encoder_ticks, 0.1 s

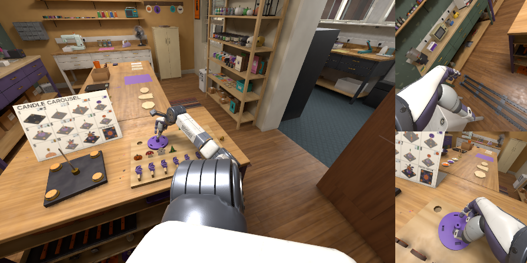R joints -13 46 48 82 51 -63 23, 401 -727 87, 35 22 -91, 56 -83 1, 20, tips 15 22 125, 15 71 125, 6 43 74, -10 40 66, -21 39 60. L joints 58 55 -31 112 58 -96 35, 555 312 301, 0 0 -100, -100 0 0, 96, tips 15 12 123, 21 -106 124, 4 -106 125, -13 -107 122, -28 -104 102. Torso joints 765. Base. Head -81 37. Camera 64 -86 630, 13 -78 -61, -99 -16 0
1899,2574,2599,2977,2631,1333,2309,20,15,22,125,15,71,125,6,43,74,-10,40,66,-21,39,60,2708,2679,1694,3318,2709,951,2452,96,15,12,123,21,-106,124,4,-106,125,-13,-107,122,-28,-104,102,765,0,0,2048,1130,2473

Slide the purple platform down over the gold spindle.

1898,2576,2610,2959,2639,1339,2297,20,15,23,124,15,71,126,6,44,74,-10,40,66,-21,40,60,2709,2678,1694,3318,2709,951,2451,96,15,12,123,21,-106,124,4,-106,125,-13,-107,122,-28,-104,102,765,0,0,2048,1132,2473
